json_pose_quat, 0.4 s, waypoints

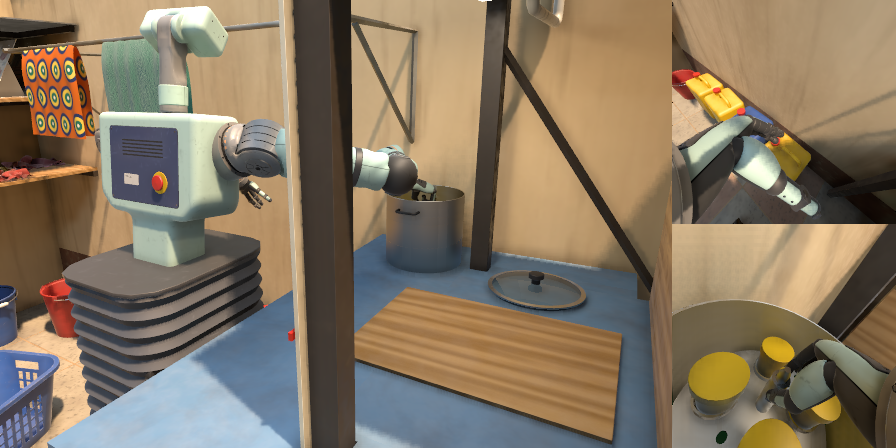R 602 -408 927, 33 9 -94, 37 -93 4, 8, tips 13 26 104, 13 54 105, 5 38 53. L 435 80 929, 44 -57 -70, -47 -81 36, 81, tips 13 10 103, 18 -89 104, 3 -90 105. Base. Camera -728 -906 1298, 82 50 -29, 52 -86 -2
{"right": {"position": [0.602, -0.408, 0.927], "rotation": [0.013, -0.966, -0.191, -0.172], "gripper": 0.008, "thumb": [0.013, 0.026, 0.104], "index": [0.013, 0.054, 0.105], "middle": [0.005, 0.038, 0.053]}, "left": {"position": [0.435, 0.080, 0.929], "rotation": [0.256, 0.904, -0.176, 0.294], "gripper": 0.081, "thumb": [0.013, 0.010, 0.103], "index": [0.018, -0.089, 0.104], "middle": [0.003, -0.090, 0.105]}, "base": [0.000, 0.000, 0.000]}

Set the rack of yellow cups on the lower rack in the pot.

{"right": {"position": [0.602, -0.408, 0.929], "gripper": 0.011, "thumb": [0.013, 0.023, 0.105], "index": [0.013, 0.057, 0.106]}}
